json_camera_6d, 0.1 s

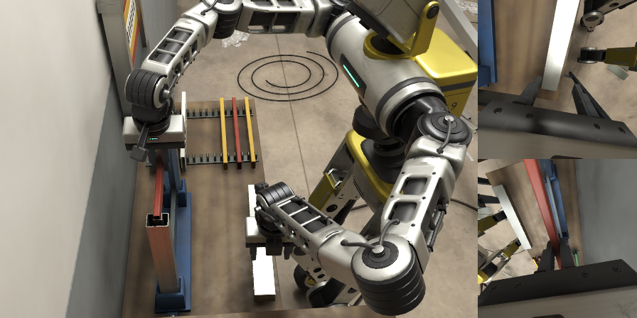R -159 12 1035, 0 63 78, -100 4 -4, 12. L 68 206 1102, 0 61 79, 100 -2 2, 61. Base. Camera 1790, 0 -70 -72
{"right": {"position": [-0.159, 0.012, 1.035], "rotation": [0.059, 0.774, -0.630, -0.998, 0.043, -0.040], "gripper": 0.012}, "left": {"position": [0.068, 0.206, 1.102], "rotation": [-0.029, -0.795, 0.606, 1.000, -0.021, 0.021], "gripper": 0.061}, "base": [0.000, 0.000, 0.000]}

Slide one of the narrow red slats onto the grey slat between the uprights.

{"right": {"position": [-0.159, 0.017, 1.041], "rotation": [0.059, 0.774, -0.630, -0.998, 0.043, -0.041], "gripper": 0.000}, "left": {"position": [0.068, 0.206, 1.102], "rotation": [-0.029, -0.795, 0.606, 1.000, -0.021, 0.021], "gripper": 0.061}, "base": [0.000, 0.000, 0.000]}
